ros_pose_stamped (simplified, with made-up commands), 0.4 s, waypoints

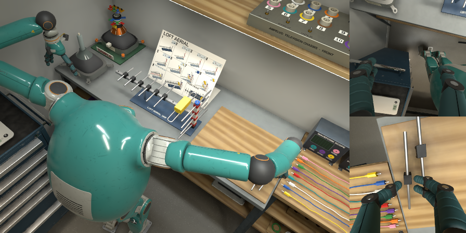R 345 -657 66, 0 0 -100, 27 96 0, 24, tips 0 -21 145, 12 21 146, -12 20 146. L 215 377 334, 0 0 -100, 0 -100 0, 126, tips 0 75 145, 12 -74 147, -12 -74 147. Base. Camera -402 -456 1186, 57 24 -78, 46 -89 6
right_pose: {position: {x: 0.3454, y: -0.6569, z: 0.0660}, orientation: {x: 0.138, y: 0.990, z: -0.001, w: 0.002}}
right_gripper: {position: 0.0238}
right_thumb: {thumb_x: 0.0000, thumb_y: -0.0208, thumb_z: 0.1451}
right_index: {index_x: 0.0115, index_y: 0.0206, index_z: 0.1462}
right_middle: {middle_x: -0.0115, middle_y: 0.0198, middle_z: 0.1462}
left_pose: {position: {x: 0.2149, y: 0.3772, z: 0.3335}, orientation: {x: -1.000, y: 0.000, z: 0.001, w: 0.001}}
left_gripper: {position: 0.1261}
left_thumb: {thumb_x: 0.0000, thumb_y: 0.0751, thumb_z: 0.1454}
left_index: {index_x: 0.0115, index_y: -0.0740, index_z: 0.1466}
left_middle: {middle_x: -0.0115, middle_y: -0.0740, middle_z: 0.1466}
base: {forward: 0.0000, left: 0.0000, turn_left: 0.000}

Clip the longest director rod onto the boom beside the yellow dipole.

right_pose: {position: {x: 0.3472, y: -0.6560, z: 0.0420}, orientation: {x: 0.136, y: 0.991, z: 0.000, w: 0.001}}
right_gripper: {position: 0.0242}
right_thumb: {thumb_x: 0.0000, thumb_y: -0.0206, thumb_z: 0.1452}
right_index: {index_x: 0.0115, index_y: 0.0201, index_z: 0.1461}
right_middle: {middle_x: -0.0115, middle_y: 0.0194, middle_z: 0.1462}
left_pose: {position: {x: 0.2155, y: 0.3778, z: 0.3341}, orientation: {x: -1.000, y: 0.000, z: 0.001, w: 0.001}}
base: {forward: 0.0000, left: 0.0002, turn_left: 0.000}
